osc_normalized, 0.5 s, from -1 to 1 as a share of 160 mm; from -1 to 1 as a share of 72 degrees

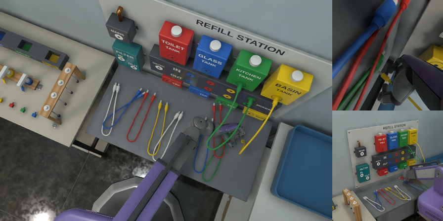R 557 -405 781, -50 -78 -38, 86 -51 -7, 15, tips 17 23 104, 17 72 105, 6 36 86, -9 31 78, -19 33 71. Base. Camera 308 -129 2017, 25 6 -97, 23 -97 -1

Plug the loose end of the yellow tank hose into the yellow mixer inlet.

[-0.035, -0.125, -0.022, 0.012, 0.024, -0.001, 0.67, 0.000, 0.000, 0.000, 0.000, 0.000, 0.000, 0.000, 0.000, 0.000, 0.000, 0.000, 0.000, 0.000, 0.000, 0.000, 0.000, 0.000, 0.000]
